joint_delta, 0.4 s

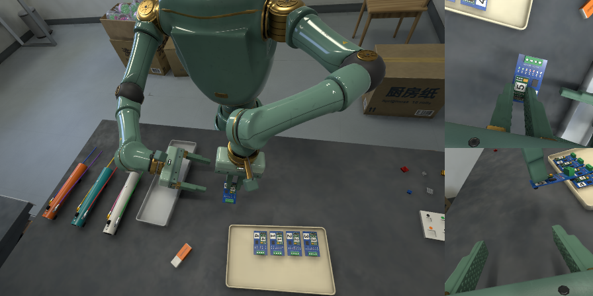R joints 75 4 -59 55 -95 82 -94, 561 117 67, -23 85 -46, 97 25 -1, 82. L joints 103 49 -89 95 -114 90 38, 579 221 98, 19 -22 -96, 27 -92 27, 15. Torso joints 250. Camera 820 385 664, -49 -34 -80, -36 92 -17

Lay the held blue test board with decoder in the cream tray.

R500505500504501503500500 L499339409180455537328485
